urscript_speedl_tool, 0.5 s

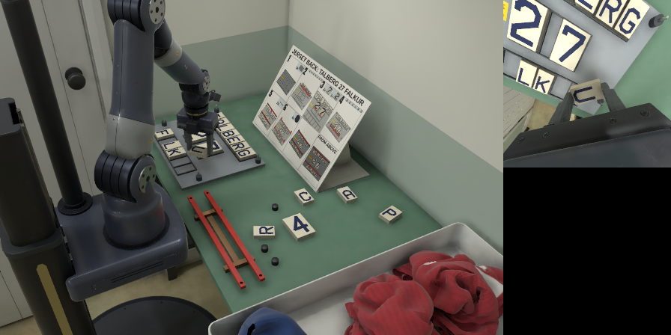R -155 841 1184, 0 100 0, 95 0 -32, 55. Base. Camera 925, 0 61 79, 100 0 0

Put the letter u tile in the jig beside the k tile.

speedl(in_tool([0.008, -0.116, 0.016, 0.00, 0.00, -1.26]), a=5)
rq_move(151)
set_base([0.000, 0.000, 0.000])
